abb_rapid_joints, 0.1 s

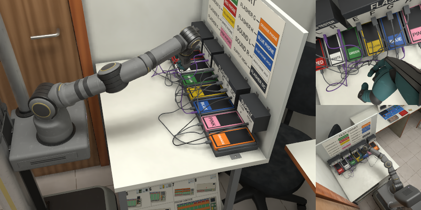R joints 19 68 81 41 137 -92 -93, 585 163 990, -31 83 -46, 34 -36 -87, 10, tips 14 24 90, 14 55 92, 6 37 62. Torso joints 486. Base. Camera 256 -980 1760, 16 74 -65, 98 -22 -1
MoveAbsJ [18.8,68.4,80.9,40.9,136.6,-91.7,-92.8], vmax, fine, tool0;
g_MoveTo 9.9;
Set_thumb [14.4,23.6,90.5];
Set_index [14.4,55.4,91.6];
Set_middle [5.5,36.9,61.8];
Set_torso [486.0];
Set_base [0.0,0.0,0.0];

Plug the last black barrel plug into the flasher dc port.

MoveAbsJ [22.0,64.9,79.7,50.7,137.0,-89.0,-79.3], vmax, fine, tool0;
g_MoveTo 10.2;
Set_thumb [14.3,23.8,90.6];
Set_index [14.2,55.2,91.5];
Set_middle [5.5,36.9,61.2];
